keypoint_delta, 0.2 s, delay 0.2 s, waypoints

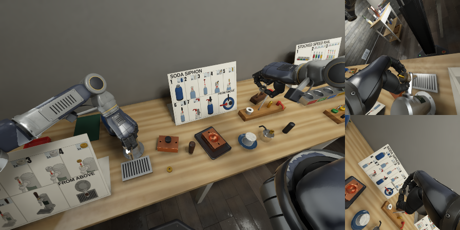R 321 349 427, 11 94 32, -54 -21 82, 9, tips 18 29 106, 18 62 108, 6 45 64, -10 42 58, -22 41 52. L -177 509 303, 0 100 0, -77 0 64, 30, tips 16 -23 125, 24 -68 126, 6 -69 125, -10 -40 66, -21 -39 59. Base. Head -17 49. Camera 726, 0 75 66, 100 0 0

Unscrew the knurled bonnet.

R500500501497500503502502495t500502500i500496499r500500500l501499501 L501501501503499472494500527t500486497i499507498m500504498r500500495l501499495 B500500499 E501500
